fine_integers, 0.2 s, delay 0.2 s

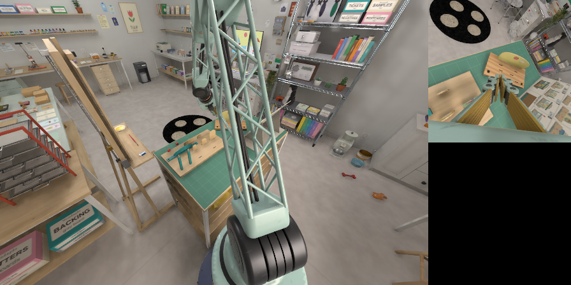R 709 -528 204, 17 -58 -80, -58 -71 39, 3. Camera 40 152 770, 53 -52 -67, -70 -72 0
70915,-52806,20430,24535,-7252,4653,270

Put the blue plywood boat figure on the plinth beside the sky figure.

72348,-55806,20035,22064,-10730,4531,1
